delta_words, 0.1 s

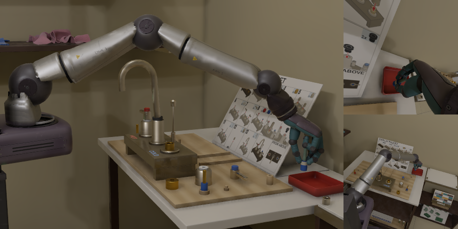R 363 402 1355, 0 100 0, 100 0 -3, 10, tips 15 33 124, 24 58 126, 6 58 126, -10 42 56, -22 41 51. Base. Camera 479, 0 20 98, 100 0 0

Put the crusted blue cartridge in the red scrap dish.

R right 17 down 12 near 4 cw 1 close 10t501511497i499494498m500494497r500499501l501499501 B500500500
